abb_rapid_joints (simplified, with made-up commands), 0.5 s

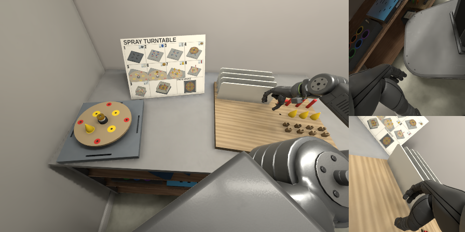R joints 110 130 -108 100 90 -55 -22, 246 -634 919, 0 0 -100, 98 -19 0, 40, tips 13 13 105, 20 66 106, 6 66 106, -8 34 56, -18 34 49. L joints 13 35 -106 61 -12 -19 65, 110 257 432, -30 35 -89, -57 68 46, 81, tips 13 10 103, 18 -89 104, 3 -90 105, -11 -90 102, -24 -88 86. Torso joints 712. Base. Head -32 52. Camera 114 -41 1376, 52 -33 -79, -53 -85 0
T_ROB_R: MoveAbsJ [109.5,130.1,-107.7,99.5,90.3,-54.7,-21.7], v10, fine, tool0;
T_ROB_R: g_MoveTo 40.3;
T_ROB_R: Set_thumb [12.7,12.9,104.8];
T_ROB_R: Set_index [20.4,65.9,105.7];
T_ROB_R: Set_middle [5.7,65.8,105.9];
T_ROB_R: Set_ring [-8.5,33.9,55.5];
T_ROB_R: Set_little [-18.4,33.6,49.1];
T_ROB_L: MoveAbsJ [12.9,35.1,-105.9,61.2,-12.2,-19.0,64.8], v10, fine, tool0;
T_ROB_L: g_MoveTo 80.6;
T_ROB_L: Set_thumb [12.6,10.3,103.3];
T_ROB_L: Set_index [17.7,-89.0,104.3];
T_ROB_L: Set_middle [3.3,-89.5,105.2];
T_ROB_L: Set_ring [-10.5,-90.1,102.1];
T_ROB_L: Set_little [-23.7,-87.9,85.7];
Set_torso [712.4];
Set_base [0.0,0.0,0.0];
Set_head [-32.2,51.8];

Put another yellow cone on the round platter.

T_ROB_R: MoveAbsJ [114.5,126.4,-106.2,70.2,99.0,-59.5,-42.3], v300, fine, tool0;
T_ROB_R: Set_thumb [12.9,12.3,104.8];
T_ROB_R: Set_index [20.3,66.0,105.7];
T_ROB_R: Set_middle [5.6,65.9,105.9];
T_ROB_R: Set_ring [-8.5,34.0,55.0];
T_ROB_R: Set_little [-18.1,33.8,48.4];
